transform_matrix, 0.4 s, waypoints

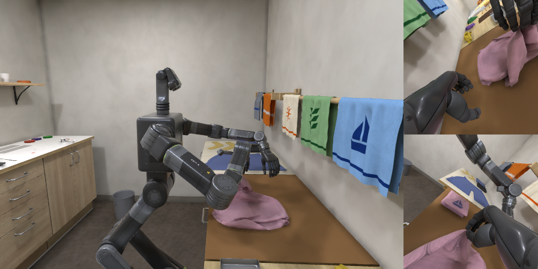R 372 69 968, 2 26 -97, 9 96 26, 0, tips 14 44 122, 21 57 125, 4 57 124, -13 53 122, -28 55 109. L 553 193 922, 3 -8 -100, -34 94 -9, 51, tips 15 -14 124, 21 -80 126, 4 -80 125, -12 -80 122, -28 -82 109. Base. Camera 253 -1152 1390, -6 98 -18, 100 6 -1
right matrix: -0.996 0.087 0.023 0.372 0.090 0.962 0.259 0.069 0.001 0.260 -0.966 0.968; gripper: 0.000; thumb: 0.014 0.044 0.122; index: 0.021 0.057 0.125; middle: 0.004 0.057 0.124; ring: -0.013 0.053 0.122; little: -0.028 0.055 0.109
left matrix: -0.941 -0.336 0.034 0.553 -0.338 0.938 -0.083 0.193 -0.004 -0.089 -0.996 0.922; gripper: 0.051; thumb: 0.015 -0.014 0.124; index: 0.021 -0.080 0.126; middle: 0.004 -0.080 0.125; ring: -0.012 -0.080 0.122; little: -0.028 -0.082 0.109
base: 0.000 0.000 0.000

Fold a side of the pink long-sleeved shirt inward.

right matrix: -0.996 0.087 0.022 0.372 0.090 0.962 0.259 0.069 0.001 0.260 -0.966 0.968; thumb: 0.016 0.051 0.119; index: 0.020 0.050 0.123; middle: 0.004 0.056 0.124
left matrix: -0.955 -0.294 0.028 0.544 -0.296 0.951 -0.086 0.165 -0.002 -0.090 -0.996 0.902; gripper: 0.039; thumb: 0.015 -0.024 0.123; index: 0.021 -0.074 0.125; middle: 0.004 -0.075 0.124; ring: -0.012 -0.077 0.122; little: -0.028 -0.079 0.109
